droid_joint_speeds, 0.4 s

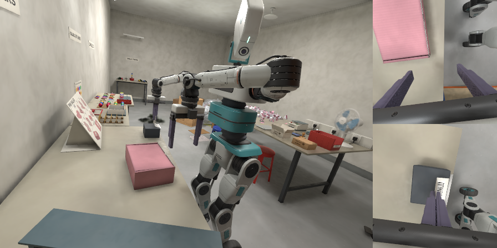R joints 76 79 -89 108 84 -80 124, 393 -409 878, 0 0 -100, -100 7 0, 0. L joints 104 45 -108 113 96 -79 -20, 415 187 946, 0 0 -100, -100 -6 0, 108. Torso joints 386. Base. Camera 704 784 1236, -42 -86 -29, -91 40 13

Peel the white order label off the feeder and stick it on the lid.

[0.13, 0.05, 0.13, 0.07, 0.11, -0.24, 0.01, 1.00, 0.03, 0.14, 0.01, 0.03, 0.01, -0.04, -0.11, 0.16, 0.000, 0.000, 0.000, 0.000]
